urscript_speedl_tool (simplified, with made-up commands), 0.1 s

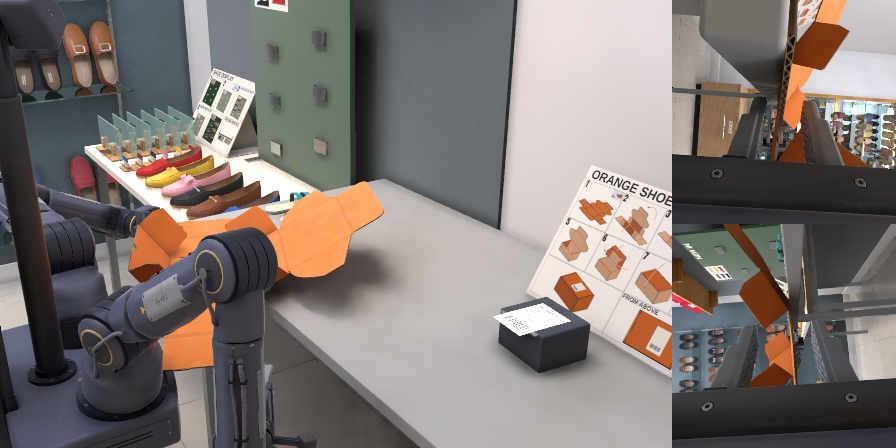R -127 736 1101, 8 -1 100, 0 100 1, 43. L -414 734 1773, 86 0 -50, 0 -100 -1, 28. Base. Camera 738, 0 37 93, 100 1 0

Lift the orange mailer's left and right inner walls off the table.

right: speedl(in_tool([0.000, 0.000, 0.000, 0.00, 0.00, 0.00]), a=5)
right: rq_move(155)
left: speedl(in_tool([-0.011, 0.005, 0.040, -0.01, 0.11, 0.00]), a=5)
left: rq_move(191)
set_base([0.000, 0.000, 0.00])
